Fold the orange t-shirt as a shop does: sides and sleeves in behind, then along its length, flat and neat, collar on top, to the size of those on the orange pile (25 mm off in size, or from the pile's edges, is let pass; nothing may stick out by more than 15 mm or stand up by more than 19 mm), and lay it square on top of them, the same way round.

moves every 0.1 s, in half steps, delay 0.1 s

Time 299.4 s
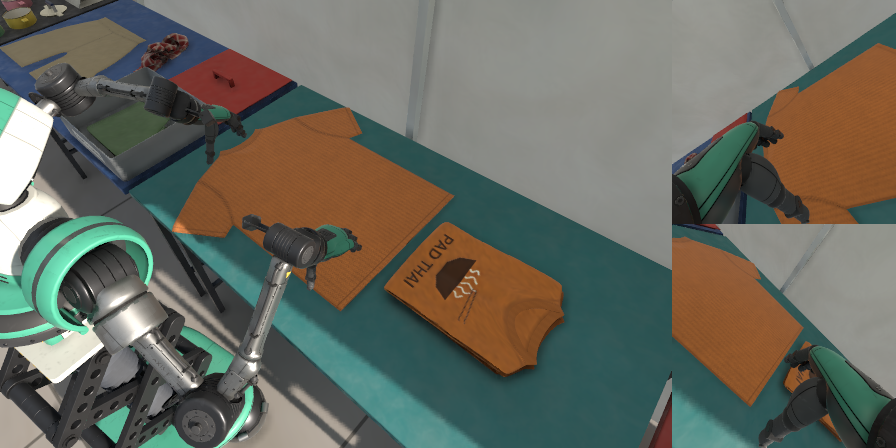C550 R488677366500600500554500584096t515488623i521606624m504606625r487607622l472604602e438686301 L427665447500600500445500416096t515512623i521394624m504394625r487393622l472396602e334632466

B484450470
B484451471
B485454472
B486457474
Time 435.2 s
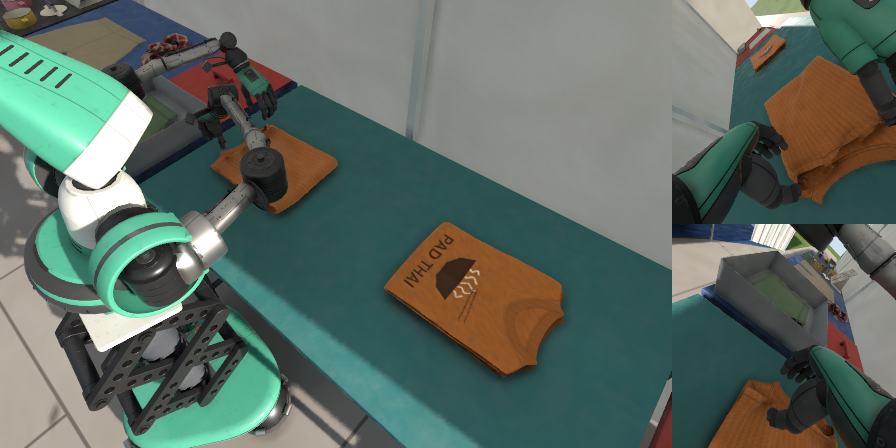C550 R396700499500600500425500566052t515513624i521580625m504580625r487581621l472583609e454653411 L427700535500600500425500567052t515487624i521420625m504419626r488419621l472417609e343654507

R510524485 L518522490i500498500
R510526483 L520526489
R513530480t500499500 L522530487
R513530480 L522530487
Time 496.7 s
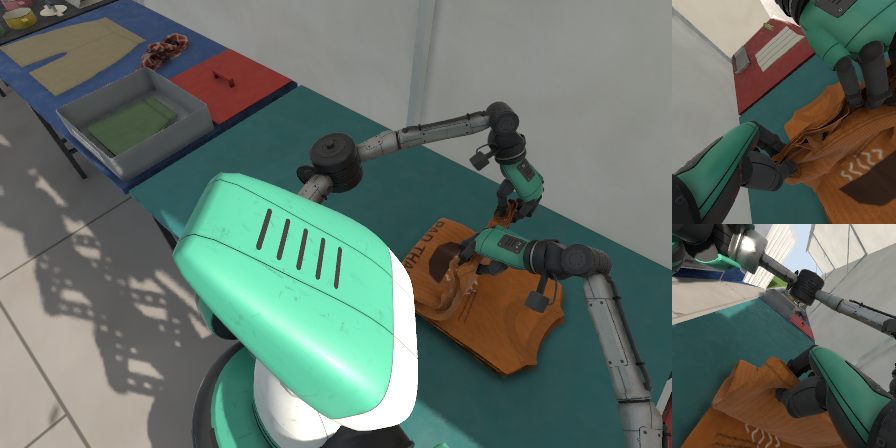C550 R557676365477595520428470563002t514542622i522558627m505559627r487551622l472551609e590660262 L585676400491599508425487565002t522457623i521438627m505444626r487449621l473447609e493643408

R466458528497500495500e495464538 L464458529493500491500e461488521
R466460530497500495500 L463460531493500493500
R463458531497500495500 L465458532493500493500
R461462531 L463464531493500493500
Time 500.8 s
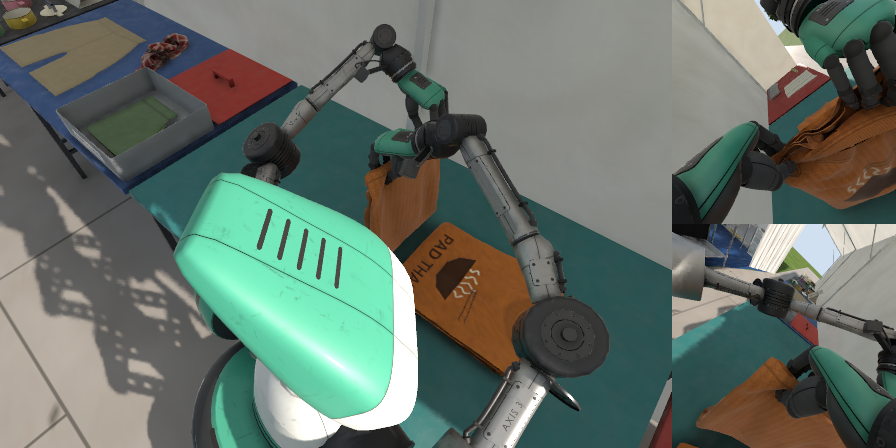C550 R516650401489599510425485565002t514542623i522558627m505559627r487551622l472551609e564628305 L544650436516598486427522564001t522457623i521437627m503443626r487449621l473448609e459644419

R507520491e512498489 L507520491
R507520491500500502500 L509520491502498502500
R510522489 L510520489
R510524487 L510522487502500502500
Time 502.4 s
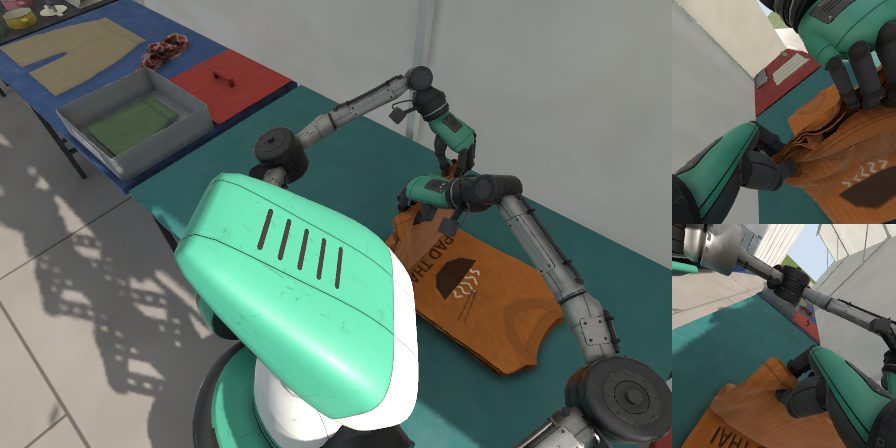C550 R530668388484598514426479564002t514542623i522558627m505559627r487550622l472551609e581638289 L559668422507600495425509566001t522457623i521438627m503443626r487449621l473448609e464647419

R530524472501500504500 L530524472505498507500
R530526472503500505500 L530524472505500507500
R530526472503500505500 L530524472505500507500
R530526472504498503500e515520466 L532526474507500507500
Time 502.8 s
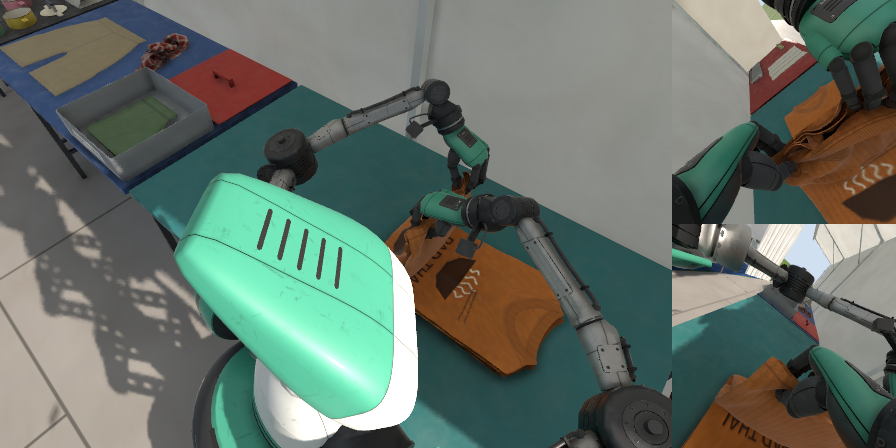C550 R536673382482597516427476564002t514542623i522558627m505559627r487550622l472551609e585643282 L565673417502600498424503565001t522457623i521438627m503444626r487449621l473448609e469647418

R530524472504498503500 L532524472507500507500
R530526472503500505500 L530524472507500507500
R530526472 L530526472507500509500
R530526474503500505500 L532526474507500509500
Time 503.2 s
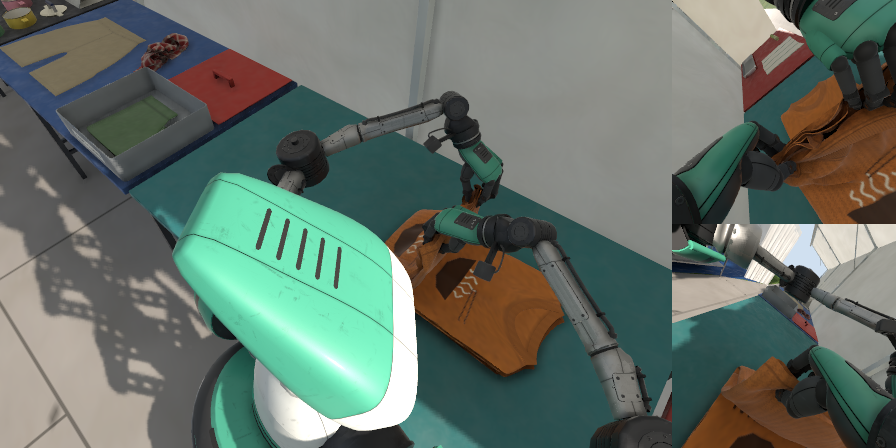C550 R542679377479596518428472563002t514542622i522558627m505559627r487550622l472551609e588648274 L571678411496600503425495565001t522457623i521438627m503444625r487449621l473448609e476648416

R530526474503500505500 L532524474507500507500
R530526474503500505500 L530524474507500507500e532494486
R528526474 L528524474507500507500
R526526473504500503500e504518468 L528522476507500507500
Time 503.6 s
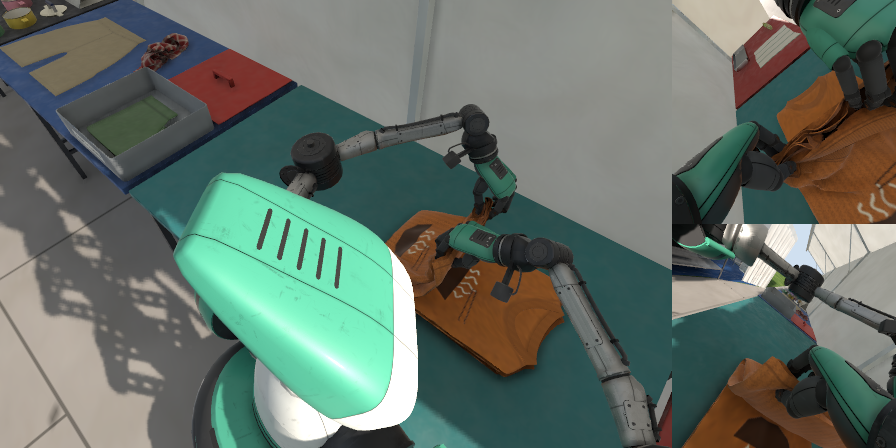C550 R548684372476595521429468563002t514542622i522558627m505559627r487551622l472551609e590654267 L577684406491599508425488565001t522457623i521438627m503444625r487449621l473448609e483647414

R526526475503500505500e503516466 L528524476507500507500
R525526477503500505500 L526524475507500507500
R525526477503500505500 L525524477507498507500
R523524477503500505500 L523524479505500505500
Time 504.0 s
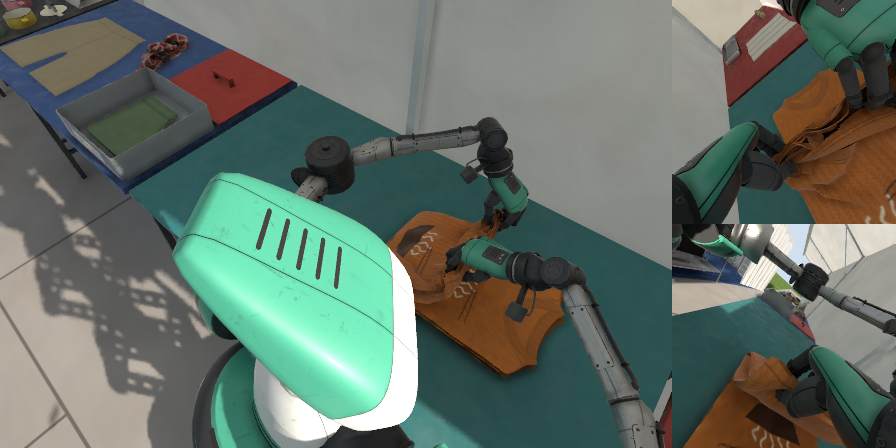C550 R554689367474594523430465562002t514542622i522558627m505559627r487551622l472551609e590658261 L583689402485598513426481564001t522457623i521438627m503444625r487449621l473448609e490647410

R523524479503500505500 L523524481505500505500t500462476
R521522481 L521524481505500507500
R521524483502500502500 L521522481505500507500
R519522482504500503500 L521520483505500507500
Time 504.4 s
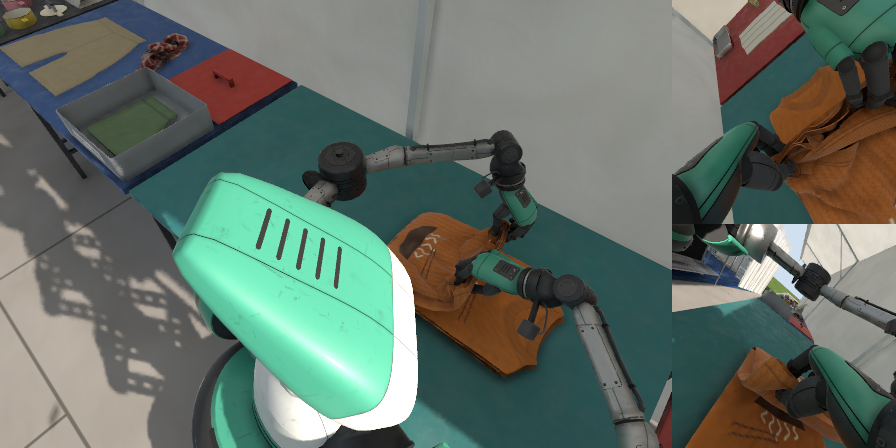C550 R558694363471592525431462561002t514542622i522558627m505559627r487551622l472551609e590662256 L587694398481597516427475564001t522457623i521438627m503444625r487449621l473448609e497648406

R517522482503500505500 L518520484507500505500
R516518484 L516518484505500505500
R514518486502500502500 L514518486505500505500
R514518486504500503500 L514516488503500505500
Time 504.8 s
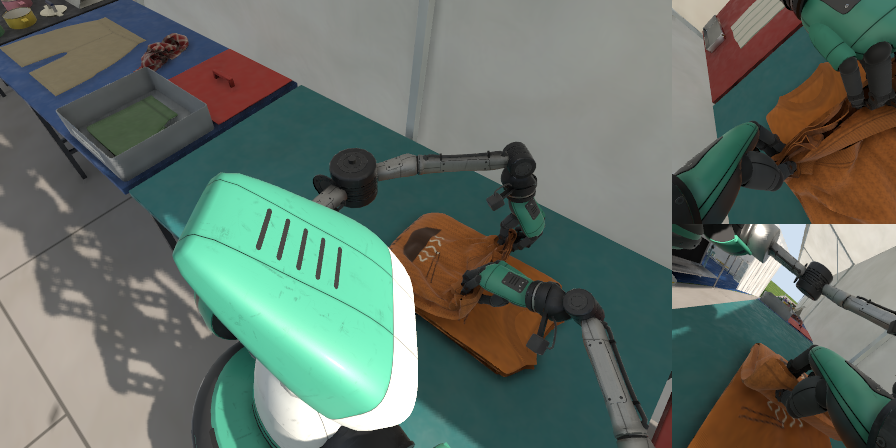C550 R562698360469591527432459560002t514542622i522558627m505559627r487551622l472551609e590666252 L591698395477595519428470563001t522457623i521438627m503444625r487449621l473448609e502649402

R514516486 L514516488503500505500
R512512489502500502500 L512512489504500503500
R505506493 L507508493
hold
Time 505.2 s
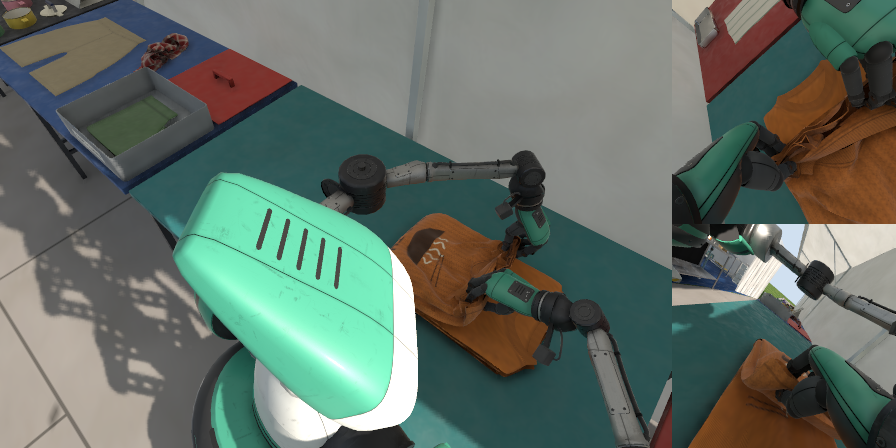C550 R564701358467590529432456559002t514542622i522558627m505559627r487551623l472551609e589668250 L593701393475594522429467562001t522457623i521438627m503444625r487449621l473448609e506650398

R500500500
R500500500
hold
hold
hold
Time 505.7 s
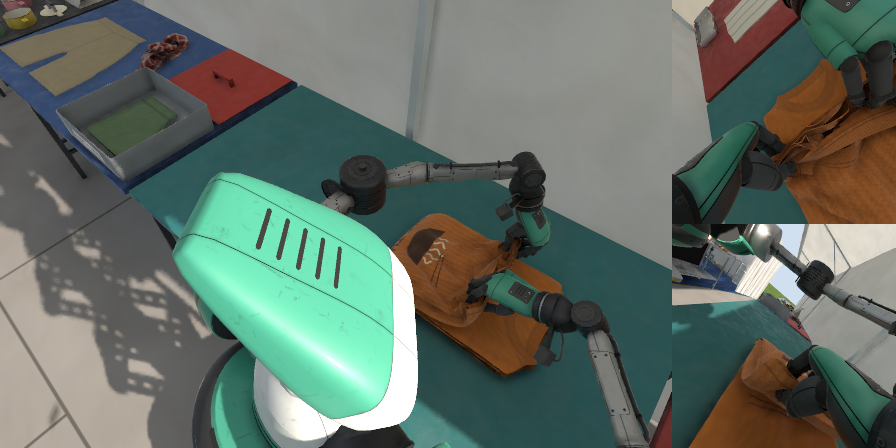C550 R564701358467590529432456559002t514542622i522558627m505559627r487551623l472551609e589669249 L593701393475594522429467562001t522457623i521438627m503444625r487449621l473448609e507650398

L500498500500498502500
hold
hold
hold
hold
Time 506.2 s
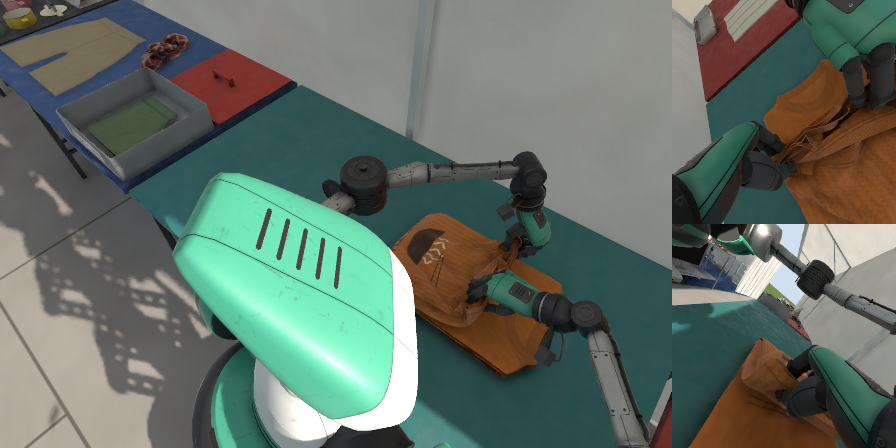C550 R564701358467590529432457559002t514542622i522558627m505559627r487551623l472551609e589669249 L593701393474594522429466561001t522457623i521438627m503444625r487449621l473448609e507650397

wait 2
R503502496e502496498 L503502496502500500500
R505504495502498502500e501498496 L505506493504500503500
R509508491504498503500 L509508491503500505500
R512508489503500505500 L512508489505500505500
R512512488503500505500 L512510488505500507500
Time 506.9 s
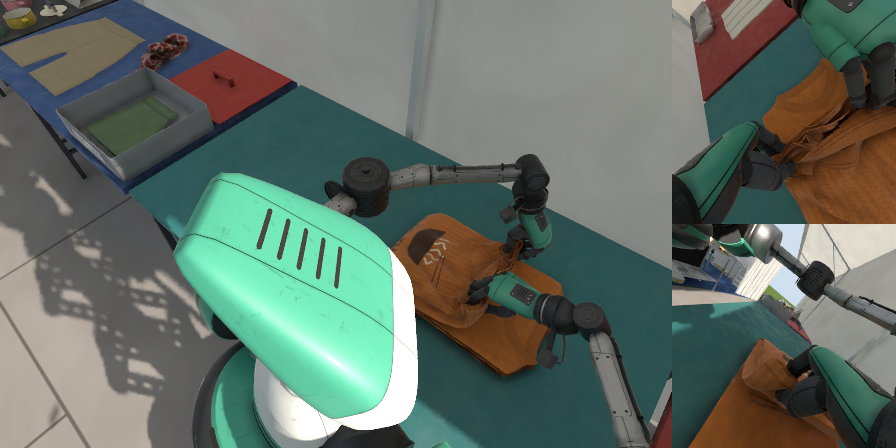C550 R565702357466589529432455558002t514542622i522558627m505559627r487551623l472551609e589669249 L594702392473593523429464561001t522457623i521438627m503444625r487449621l473448609e509650396

R512512488 L512510486505500507500
R512510489504500503500 L512510488505500507500
R512510489504500503500 L510510489505500505500
R509508491504500503500 L509508491503500505500
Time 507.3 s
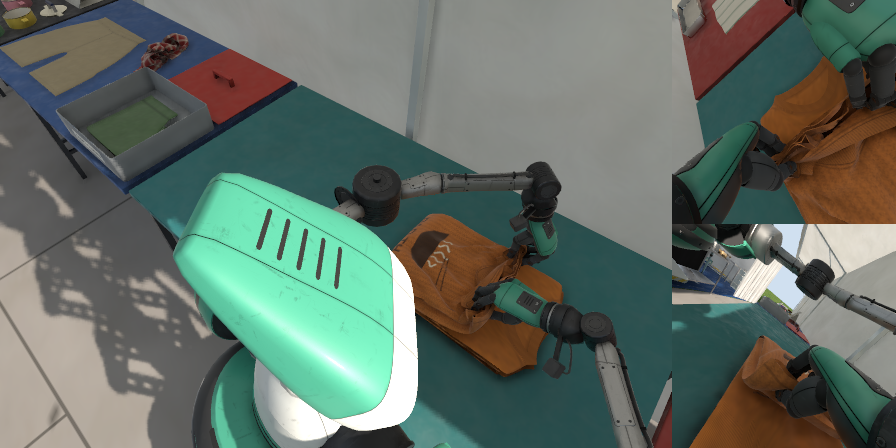C550 R567705355464588531434452557002t514542622i522558627m505559627r487551623l472551609e588671247 L596704389468591527431459560001t522457623i521438627m503444625r487449621l473448609e514651390

R507506491502500502500 L507506493504500503500
R505504495 L505504495
hold
hold
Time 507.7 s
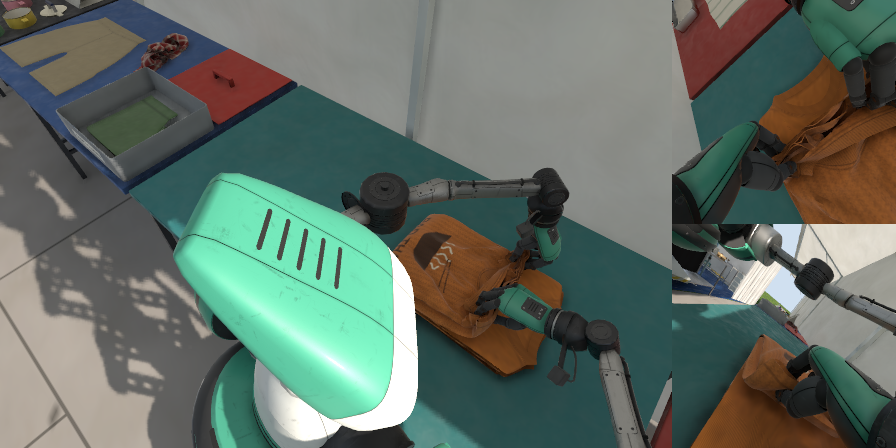C550 R569706354462587533435450557002t514542622i522558627m505559627r487551623l472551609e588672245 L598706388467590529432456559001t522457623i521438627m503444625r487449621l473448609e516651386

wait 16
Rt506537478 Lt500462477
Rt504525487i498481492m499492495r500505500l498506501 Lt498474486i499520492m501504497r500493501l498493501
Rt501497499i499504498m499509498r500515501l497519502 Lt495503498i500498498m501488500r500484502l497484502
Rt500473502i498521499m499520498r500526500l499528501 Lt493528501i500482498m501479500r500474501l500473501
